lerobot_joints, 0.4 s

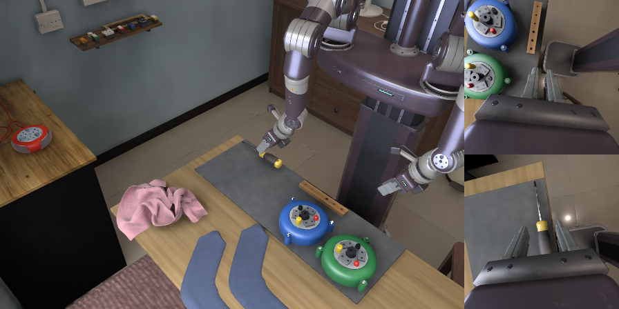R joints -16 60 38 94 -96 29 25, 320 -228 69, 0 -50 -86, -100 1 0, 54. L joints 31 9 85 76 48 35 13, 285 214 167, 1 -50 -87, -100 0 -1, 16. Torso joints 870. Base. Camera 1125 474 976, -50 -55 -67, -74 67 0
{"right_j1.pos": -15.7, "right_j2.pos": 60.4, "right_j3.pos": 37.8, "right_j4.pos": 93.7, "right_j5.pos": -95.6, "right_j6.pos": 29.1, "right_j7.pos": 24.9, "right_grip.pos": 57, "left_j1.pos": 31.3, "left_j2.pos": 9.2, "left_j3.pos": 85.4, "left_j4.pos": 76.0, "left_j5.pos": 47.7, "left_j6.pos": 35.4, "left_j7.pos": 13.2, "left_grip.pos": 17, "t1.pos": 870.0, "forward.pos": 0.0, "left.pos": 0.0, "turn_left.pos": 0.0}

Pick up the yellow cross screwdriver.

{"right_j1.pos": -15.9, "right_j2.pos": 62.6, "right_j3.pos": 37.7, "right_j4.pos": 91.7, "right_j5.pos": -95.7, "right_j6.pos": 29.1, "right_j7.pos": 24.7, "right_grip.pos": 57, "left_j1.pos": 31.3, "left_j2.pos": 9.2, "left_j3.pos": 85.4, "left_j4.pos": 76.0, "left_j5.pos": 47.7, "left_j6.pos": 35.4, "left_j7.pos": 13.2, "left_grip.pos": 17, "t1.pos": 870.0, "forward.pos": 0.1, "left.pos": 0.0, "turn_left.pos": 0.0}
